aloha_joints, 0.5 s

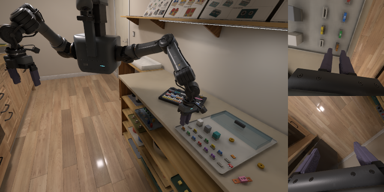R joints 136 5 -132 70 -74 55 145, 566 -113 280, 0 0 -100, 0 100 0, 94. L joints -41 122 4 71 -58 35 -50, 431 668 57, -1 0 -100, 58 -82 0, 22. Torso joints 600. Base. Camera 1123 503 572, -88 -9 -47, -13 99 5
[-0.718, 2.125, 0.078, 1.245, -1.004, 0.609, -0.868, 0.24, 2.372, 0.089, -2.310, 1.227, -1.300, 0.953, 2.529, 1.00, 0.600, 0.000, 0.000, 0.000]

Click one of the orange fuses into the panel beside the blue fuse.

[-0.751, 2.132, 0.090, 1.235, -0.971, 0.606, -0.873, 0.24, 2.372, 0.091, -2.309, 1.228, -1.299, 0.952, 2.530, 1.00, 0.600, 0.000, 0.000, 0.000]
